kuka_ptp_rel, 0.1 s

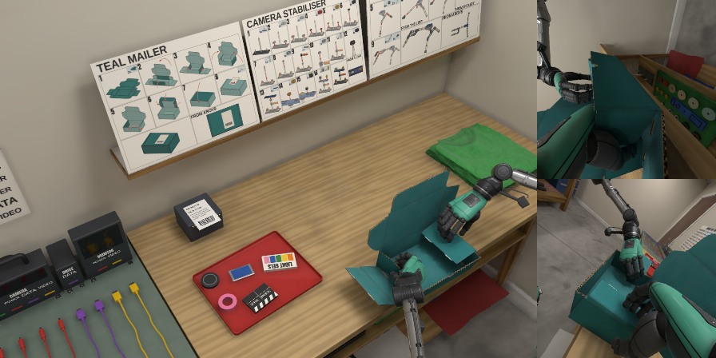R joints 47 37 -46 82 95 -70 -65, 498 -101 919, 3 18 -98, 3 98 19, 48, tips 15 17 124, 21 80 125, 4 80 123, -13 77 121, -27 79 109. L joints 25 45 -45 101 68 -29 -88, 518 109 869, 77 -8 -63, 11 99 0, 0, tips 16 -36 124, 21 -52 126, 4 -49 125, -12 -47 121, -27 -55 109. Torso joints 321. Base. Camera -29 888 2019, 63 -40 -66, -55 -83 -2

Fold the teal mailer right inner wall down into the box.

R: PTP_REL {A1 -0.03, A2 0.04, A3 0.06, A4 0.00, A5 0.04, A6 -0.02, A7 -0.06}
R: GRIP(31.6)
L: PTP_REL {A1 0.02, A2 -0.05, A3 0.00, A4 0.04, A5 -0.18, A6 -0.06, A7 0.15}
